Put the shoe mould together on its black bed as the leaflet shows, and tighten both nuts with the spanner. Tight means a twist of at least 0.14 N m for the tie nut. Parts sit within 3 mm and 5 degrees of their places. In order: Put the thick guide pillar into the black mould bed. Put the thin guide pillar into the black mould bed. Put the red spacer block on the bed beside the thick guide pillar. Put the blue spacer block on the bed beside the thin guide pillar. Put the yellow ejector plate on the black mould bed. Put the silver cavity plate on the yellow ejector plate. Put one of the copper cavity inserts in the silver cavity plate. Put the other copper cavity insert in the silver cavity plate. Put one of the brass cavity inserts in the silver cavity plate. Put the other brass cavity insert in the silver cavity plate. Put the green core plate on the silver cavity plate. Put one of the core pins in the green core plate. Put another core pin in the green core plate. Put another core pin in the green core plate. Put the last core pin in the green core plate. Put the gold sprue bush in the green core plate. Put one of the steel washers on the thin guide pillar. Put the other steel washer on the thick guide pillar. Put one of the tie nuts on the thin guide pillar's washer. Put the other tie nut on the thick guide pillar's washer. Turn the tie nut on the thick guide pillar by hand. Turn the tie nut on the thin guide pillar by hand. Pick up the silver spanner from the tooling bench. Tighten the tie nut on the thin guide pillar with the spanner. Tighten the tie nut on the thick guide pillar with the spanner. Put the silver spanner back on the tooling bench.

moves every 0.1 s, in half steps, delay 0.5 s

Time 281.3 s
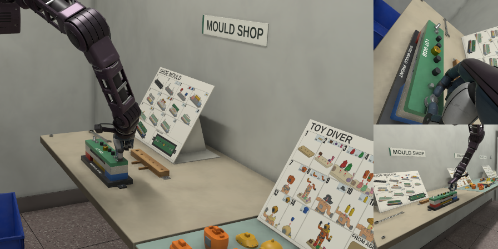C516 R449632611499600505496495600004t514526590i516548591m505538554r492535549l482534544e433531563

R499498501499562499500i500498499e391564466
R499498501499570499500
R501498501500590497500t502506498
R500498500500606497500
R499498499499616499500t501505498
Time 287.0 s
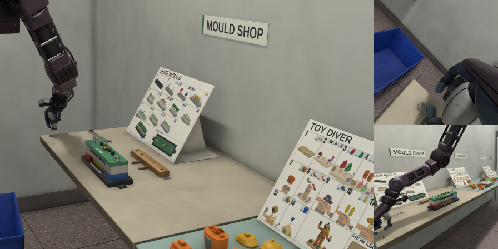C516 R368645724500600500444500583012t514522591i514557592m505536563r492533556l482533550e398572648

R501528501e495488524
R501528501e489490524
R500522500e488494517
R500514500e493496513
R500508500
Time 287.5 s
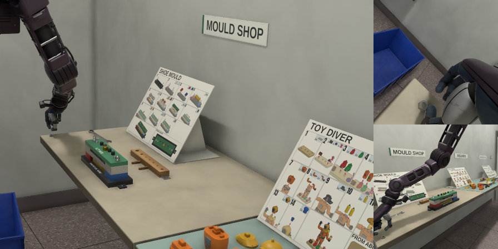C516 R368647723500600500444500583012t514522591i514557592m505536563r492533556l482533550e398571649

hold
R500502500
hold
hold
Rt500505500i500495500
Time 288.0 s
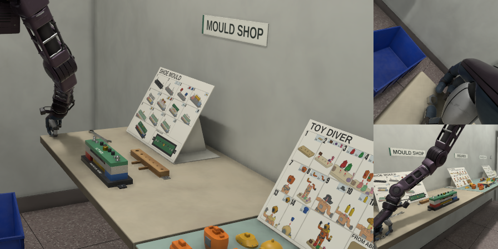C516 R369652724500600500444500583012t514522591i514557592m505536563r492533556l482533550e396570653

hold
hold
Ri500495500
Rt500501500i500495500
Rt500501500
Rt500499499i500500499
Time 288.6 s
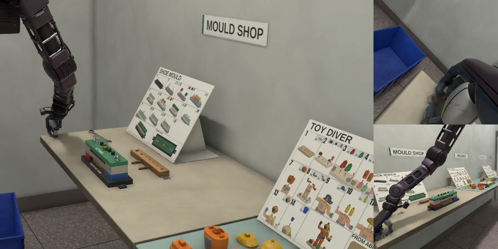C516 R369652724500600500444500583009t514524591i514555592m505536563r492533556l482533550e395569653

Rt500502498i500498498m500500498r500500498l500500499
R500496497t501503498i501497498m500500497l500500498
R503482494500498500500r500500497l501500498
R512468486500494500500t501503499i501496499m500500497l501500498
R529460464500484500500m500500497r500500498l501500498
